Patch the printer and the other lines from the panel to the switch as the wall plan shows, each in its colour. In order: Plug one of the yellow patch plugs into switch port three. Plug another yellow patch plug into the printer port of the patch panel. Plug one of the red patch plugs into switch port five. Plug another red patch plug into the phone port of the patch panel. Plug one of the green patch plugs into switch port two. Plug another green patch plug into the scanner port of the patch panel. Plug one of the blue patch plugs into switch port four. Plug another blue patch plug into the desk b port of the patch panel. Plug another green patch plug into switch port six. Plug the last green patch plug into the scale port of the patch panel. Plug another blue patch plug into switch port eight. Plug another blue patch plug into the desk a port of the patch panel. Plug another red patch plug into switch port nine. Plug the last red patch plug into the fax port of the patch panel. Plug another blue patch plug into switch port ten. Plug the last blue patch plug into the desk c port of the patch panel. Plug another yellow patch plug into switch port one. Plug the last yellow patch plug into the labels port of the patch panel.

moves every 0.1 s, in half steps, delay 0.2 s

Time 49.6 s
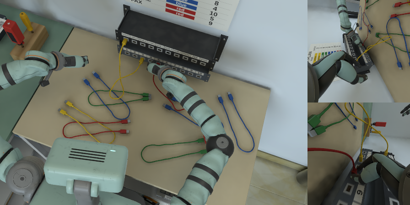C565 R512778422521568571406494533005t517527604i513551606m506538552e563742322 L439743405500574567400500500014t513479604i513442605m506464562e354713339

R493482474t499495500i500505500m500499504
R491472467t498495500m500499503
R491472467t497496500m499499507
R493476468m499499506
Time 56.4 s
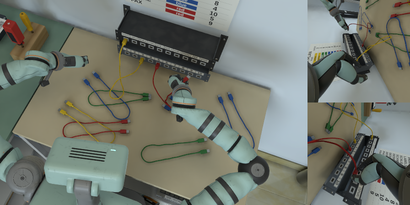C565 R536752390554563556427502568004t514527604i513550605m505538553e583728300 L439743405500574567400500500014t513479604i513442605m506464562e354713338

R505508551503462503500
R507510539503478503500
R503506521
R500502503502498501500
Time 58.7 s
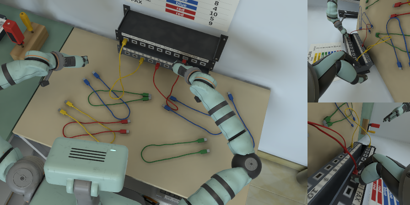C565 R536753409525559577405499532004t514527604i514550605m505538553e580735305 L439743405500574567400500500014t513479604i513442605m506464562e354713338

Rt500515495i502485494
R502498501t501524490i504476489m500500501
R503498503t502529486i506471485
R505498504t502529486i506471484m501500500
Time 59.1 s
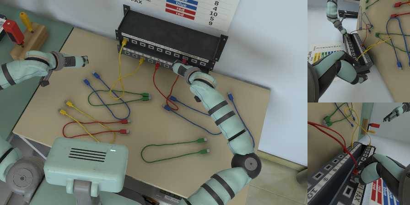C565 R536753409525559577405499532004t514527604i513550605m505538553e580735305 L439743405500574567400500500014t513479604i513442605m506464562e354713338

R506498505m500500499
R506500505
R508498506t502527487i505472485
R510498510t502526488i505473486
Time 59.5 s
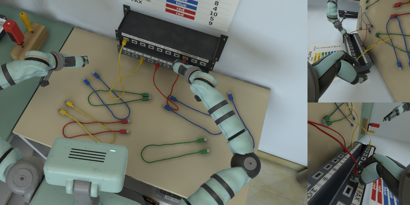C565 R536753410525559577405499532003t514528604i513549605m506538553e580735306 L439743404500574567400500500014t513479604i513442605m506464562e354713338

R511498512t502525489i505474487
R511500515t501524489i504475487
R513502519t500524490
R513502519t500523490i504475488
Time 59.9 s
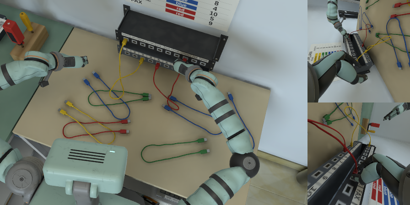C565 R537753411525559577405499531003t515529604i514549605m505538553e579735307 L438743404500574567400500500014t513479604i513442605m506464562e354713338

R510500513
hold
hold
hold
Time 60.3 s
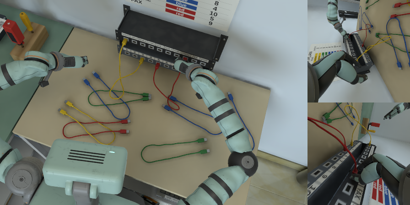C565 R537753412525559577405499531003t516528604i514549605m505538553e578736308 L439743404500574567400500500014t513479604i513442605m506464562e354713339

R506502508t499512496i501486495
R502502504t499500500i500499500
R500500500t500499500i500501500
R501500496t500499500i501502500
R499498489t500499500i500502500
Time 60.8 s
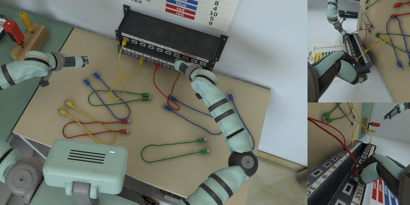C565 R537753412525559577405499532003t516528604i514550605m505538553e579736308 L439743404500574567400500500014t513479604i513442605m506464562e354713339

R494494482t500498500i500502500
R490484471t499494500i499506499m500499504
R490476465t498495500m500500505
R490474465t498497500i499504500m500500505
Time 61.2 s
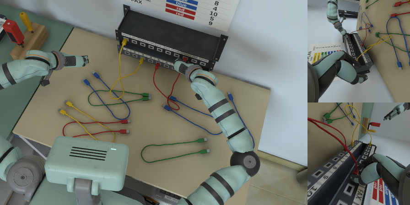C565 R537753411525559577405499532007t516525604i514553606m505538553e580735306 L439743405500574567400500500014t513479604i513442605m506464562e354713338

R491478467t498499500m500500505
R498488467493502502500m500500504
R508498465483506504500m500499503
R525510451475508508500m500500502
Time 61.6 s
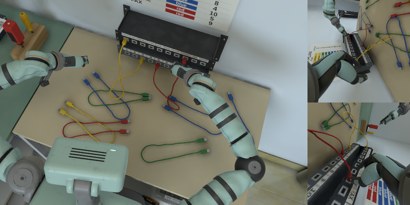C565 R535749404526559577405499532014t514521604i513558605m505537558e582732302 L439743405500574567400500500014t513479604i513442605m506464562e354713338

R545520433467508512500
R564528423466510513500m500500501
R573536421469510513500m500500501
R579542423470508514500e528500432
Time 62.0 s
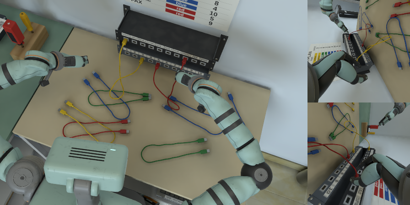C565 R540752393526573564407500537014t513521604i513558606m505537561e586729295 L439743405500574567400500500014t513479604i513442605m506464562e354713338

R581546427471508513500
R579552430471508513500
R578558434471508513500
R577564439473508514500
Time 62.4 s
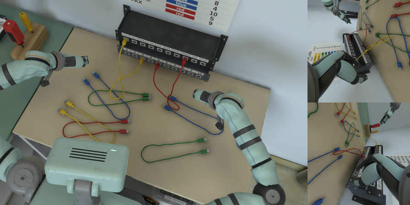C565 R557762376522587544410500544014t513521604i513558606m505536562e593729279 L439743405500574567400500500014t513479604i513442605m506464562e354713338

R573570443473508514500
R562578453473508514500
R548580464477506512500
R530568476485504509500
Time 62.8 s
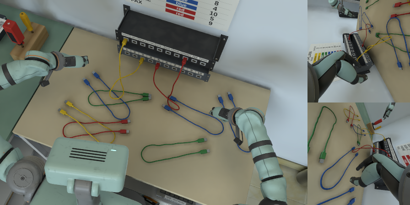C565 R573776362514596524413500549014t513521604i513558606m505536562e595732269 L439743405500574567400500500014t513479604i513442605m506464562e354713338

R514546486492504504500e501514506
R504522493e499504507
R500504497
hold
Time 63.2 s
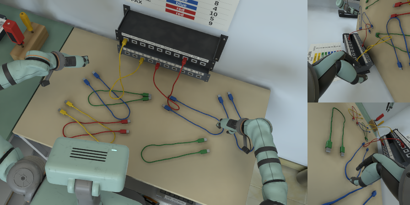C565 R581791356507599512415500552014t513521604i513558606m505536562e596736269 L439743405500574567400500500014t513479604i513442605m506464562e354713338

hold
hold
hold
hold
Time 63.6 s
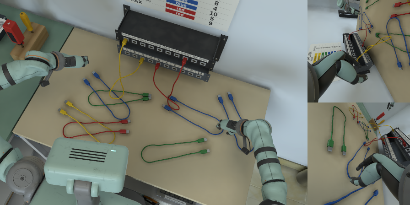C565 R581793356508599512415500553014t513521604i513558606m505536562e596736269 L439743405500574567400500500014t513479604i513442605m506464562e354712338

R497494497
hold
hold
R498498499
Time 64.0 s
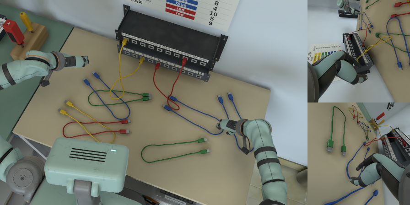C565 R581793356508599512415500553014t513521604i513558606m505536562e596736269 L439743405500574567400500500014t513479604i513442605m506464562e354712338

hold
R502504501
R503516505
R505524509
R505528509
R503524505t500504501i500494500
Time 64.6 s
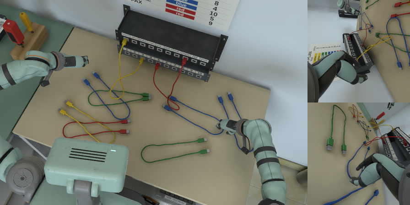C565 R581795357508599512415500553014t513521604i513558606m505536562e596737270 L439743405500574567400500500014t513479604i513442605m506464562e354712338

R502516501
R501510498t500504500i500494500
R498502499t500506500i501494500
Rt500506500i501494500
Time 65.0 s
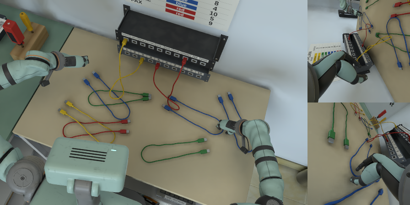C565 R583800358508599512415500553010t513523605i513554606m505536562e596741272 L439743405500574567400500500014t513479604i513442605m506464562e354712338

Ri501493500
Rt500506499i501493499
Rt500506500i501493499
R504498485
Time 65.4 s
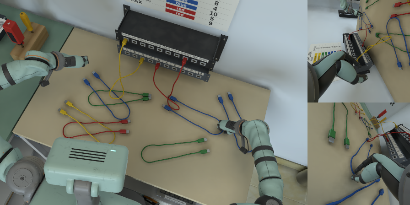C565 R582801358508599512415500553002t513528605i514549606m505537562e596741272 L439743405500574567400500500014t513479604i513442605m506464562e354712338

R511498468t499505500i500495499
R517498454t500506499i501494498
R522498445t500507499
R524498442t500506498
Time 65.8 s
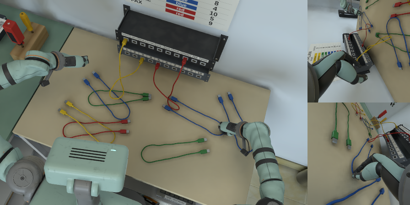C565 R584801355508599512415500553000t513534605i514544606m505537562e596740269 L439743405500574567400500500014t513479604i513442605m506464562e354712338

R522498443t501511496i502488496m500500498
R520498444t501516493i503482493m500500497
R522498443t502517492i503481491
R522498443i503482492m500500497
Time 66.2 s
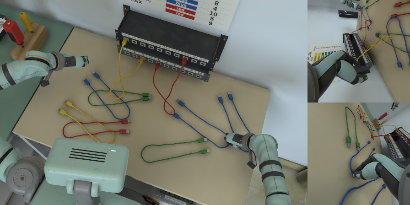C565 R588801343508599512415500553000t513536605i515544606m505537562e597736259 L439743404500574567400500500014t513479604i513442605m506464562e354712338

R522498443t502518493m500500497
R521498447
R518498453m500500497
R512498466t502515494i503485493m500500499
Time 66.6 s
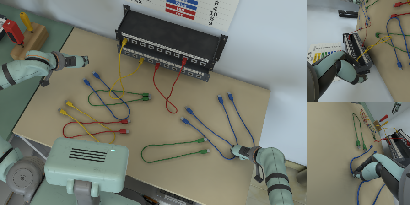C565 R594801331508599512415500553000t512536605i514543605m505537558e595731250 L439743405500574567400500500014t513479604i513442605m506464562e354712338

R506498484t501503497i501497498m500500502
Rt500489500i499511501m500500505
Rt500484500i498516500m500500505
Rt500483500m500500504
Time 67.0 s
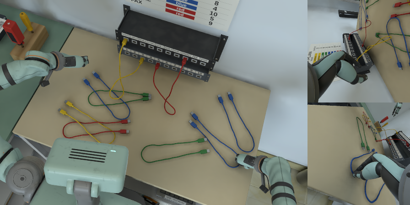C565 R596801324508599512415500553000t512536605i514544606m505537556e594727246 L439743404500574567400500500014t513479604i513442605m506464562e354712338

Rt500489500i499513499
Rt500497500i500508499
Ri500504499
R495488496i500498500
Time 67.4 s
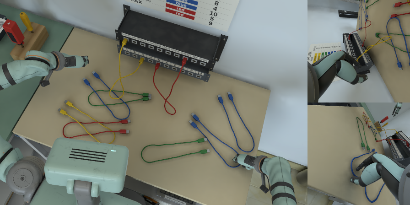C565 R597801324508599512415500553015t513520604i512558605m505536562e594727246 L439743405500574567400500500014t513479604i513442605m506464562e354712338

R492470491i500496501
R492460488i500496501
R492460488
R493470489
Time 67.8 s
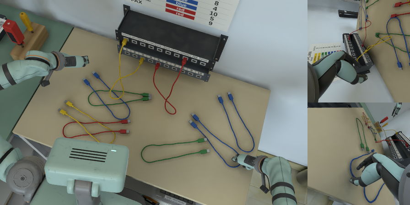C565 R596798323508599512415500553015t513521605i513560605m505536562e593725245 L439743405500574567400500500014t513479604i513442605m506464562e354712338

hold
hold
hold
hold
